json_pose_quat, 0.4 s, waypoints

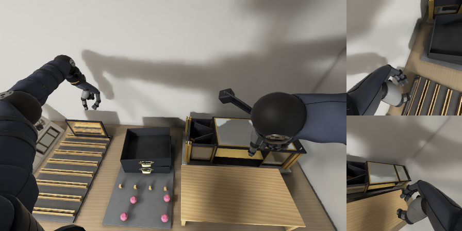R 450 -101 397, 0 0 -100, 87 -50 0, 28, tips 15 25 124, 24 68 126, 6 68 125, -10 40 66, -21 40 60. L 549 618 263, -39 12 -91, -86 30 41, 22, tips 15 -28 125, 24 -65 125, 6 -66 126, -10 -40 66, -21 -39 60. Base. Head 20 43. Camera 129 29 758, 69 25 -68, 34 -94 0
{"right": {"position": [0.450, -0.101, 0.397], "rotation": [0.001, -0.866, -0.500, -0.001], "gripper": 0.028, "thumb": [0.015, 0.025, 0.124], "index": [0.024, 0.068, 0.126], "middle": [0.006, 0.068, 0.125], "ring": [-0.010, 0.040, 0.066], "little": [-0.021, 0.040, 0.060]}, "left": {"position": [0.549, 0.618, 0.263], "rotation": [0.125, 0.569, -0.795, -0.167], "gripper": 0.022, "thumb": [0.015, -0.028, 0.125], "index": [0.024, -0.065, 0.125], "middle": [0.006, -0.066, 0.126], "ring": [-0.010, -0.040, 0.066], "little": [-0.021, -0.039, 0.060]}, "base": [0.000, 0.000, 0.000], "head": [0.349, 0.748]}

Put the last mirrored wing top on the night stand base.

{"right": {"position": [0.449, -0.101, 0.397], "little": [-0.022, 0.040, 0.059]}, "left": {"position": [0.532, 0.686, 0.235], "rotation": [0.034, 0.759, -0.650, -0.030]}}
